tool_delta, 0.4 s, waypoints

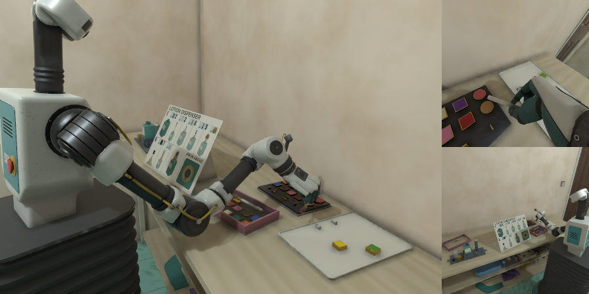R 283 473 937, 20 93 32, 85 0 -53, 0, tips 15 36 124, 16 55 125, 7 46 62, -10 43 56, -22 42 51. Base. Camera 534, 0 30 95, 100 -1 0

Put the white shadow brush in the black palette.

R533441513522500446501t502513496i502488495m500500500r500500500l500500500 B500500500
